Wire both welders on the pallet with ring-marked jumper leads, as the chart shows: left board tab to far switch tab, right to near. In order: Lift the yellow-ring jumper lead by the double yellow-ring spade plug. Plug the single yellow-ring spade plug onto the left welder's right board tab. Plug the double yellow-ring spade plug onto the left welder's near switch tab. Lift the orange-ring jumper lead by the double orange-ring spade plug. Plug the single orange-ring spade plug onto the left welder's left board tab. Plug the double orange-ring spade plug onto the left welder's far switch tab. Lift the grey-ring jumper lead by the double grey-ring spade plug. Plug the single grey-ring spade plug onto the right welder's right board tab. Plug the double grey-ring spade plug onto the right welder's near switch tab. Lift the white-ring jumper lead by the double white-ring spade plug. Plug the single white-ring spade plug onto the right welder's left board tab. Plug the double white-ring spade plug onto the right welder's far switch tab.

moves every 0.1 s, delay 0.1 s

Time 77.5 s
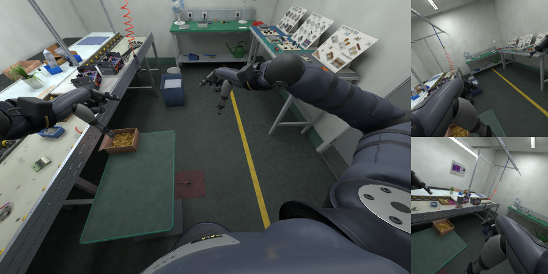C552 R502569347452587508451466580072t515488623i515606624m507544575r490540566l479539559e610563307 L430569325535587534505534406072t515512623i515394624m506456574r490460566l479461559e361563228 E483552

R499500499 B500500464
B500500470
R499500500 B500500476
R499500500 B500500483
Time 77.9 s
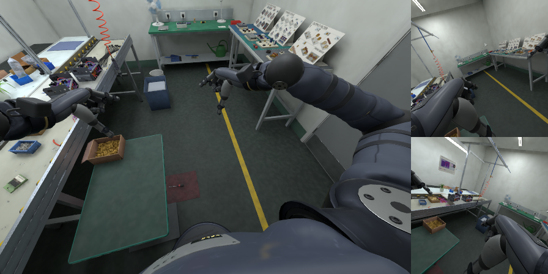C552 R502569347452587508451466580072t515488623i515606624m507544575r490540566l479539559e611563307 L429569325535587534505534406072t515512623i515394624m506456574r490460566l479461559e361563229 E483552

R498500500 L499500499 B500500489
hold
hold
hold
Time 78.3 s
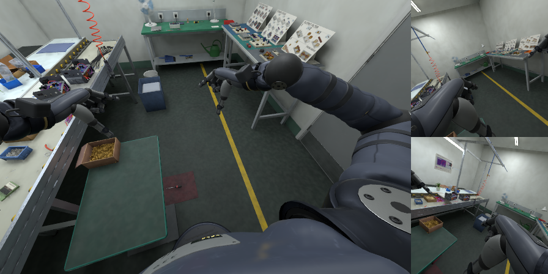C552 R501569347452587508451466580072t515488623i515606624m507544575r490540566l479539559e611563306 L429569325535587534505534406072t515512623i515394624m506456574r490460566l479461559e361563229 E483552

B500500500 E505498
E523494
E551487
E584479
